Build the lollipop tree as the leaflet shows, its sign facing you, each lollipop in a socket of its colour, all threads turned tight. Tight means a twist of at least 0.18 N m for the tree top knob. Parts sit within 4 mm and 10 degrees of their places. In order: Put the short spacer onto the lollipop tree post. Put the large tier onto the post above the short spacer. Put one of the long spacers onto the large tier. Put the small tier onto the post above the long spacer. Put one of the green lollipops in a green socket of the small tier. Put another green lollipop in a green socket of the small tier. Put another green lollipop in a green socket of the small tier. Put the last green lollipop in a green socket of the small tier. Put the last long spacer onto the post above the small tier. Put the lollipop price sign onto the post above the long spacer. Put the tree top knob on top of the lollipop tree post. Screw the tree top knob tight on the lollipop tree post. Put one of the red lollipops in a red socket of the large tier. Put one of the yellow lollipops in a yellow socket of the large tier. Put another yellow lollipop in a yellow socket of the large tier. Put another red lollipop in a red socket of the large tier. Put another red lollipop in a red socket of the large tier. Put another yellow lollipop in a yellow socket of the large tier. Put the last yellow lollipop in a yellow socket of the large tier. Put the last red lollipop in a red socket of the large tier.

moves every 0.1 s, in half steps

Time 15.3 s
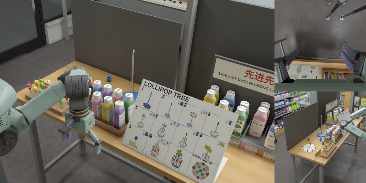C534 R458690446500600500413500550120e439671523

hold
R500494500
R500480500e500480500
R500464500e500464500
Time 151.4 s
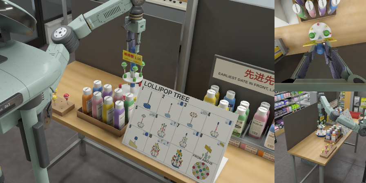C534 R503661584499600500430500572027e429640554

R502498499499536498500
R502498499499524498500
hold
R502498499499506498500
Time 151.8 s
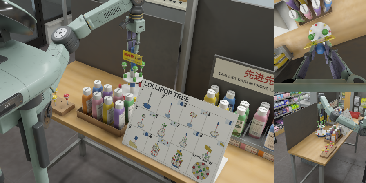C534 R503661584499600500442500582027e429641554

hold
hold
R502498499499504498517
hold
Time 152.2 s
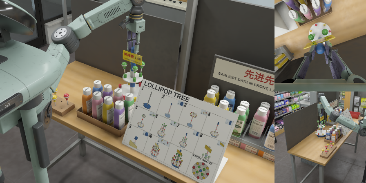C534 R503661584499600500443500582027e429641554

hold
hold
hold
hold
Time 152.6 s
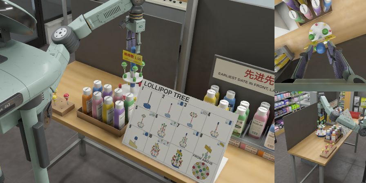C534 R503661584500600500444500583044e429641554

hold
hold
R498486501500498500487e501482491
R495474498e498470486
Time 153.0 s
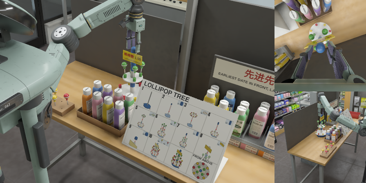C534 R503659584500600499443500582043e429639553

R478476489501490502500e481474490
R458490482499478503500e454482499
R435498472495466504500e431488504
R416500463491456506500e415490504
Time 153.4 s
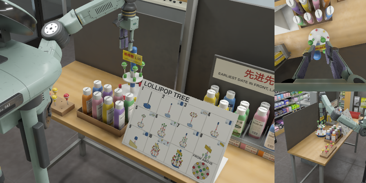C534 R492657579498600498429500570031e419635552

R409504461490450506500e409492500
R407510462486448508500e410496495
R411518467484448509500
R415526472482448509500
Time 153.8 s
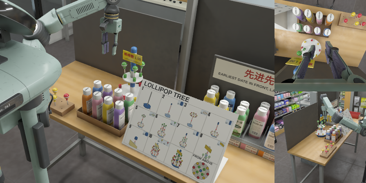C534 R473660572496599487407501537031e399634551

R424534477480452508500
R425544481475452508500
R432552486473454507500
R436556491470456506500e432534493
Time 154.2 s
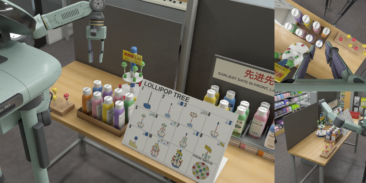C534 R457670568499595468400499503031e383639550

R437560493468456502500e426540489
R438560491467458498500e425548485
R437558489468460496500e423554479
R437558489467460494500e420556472
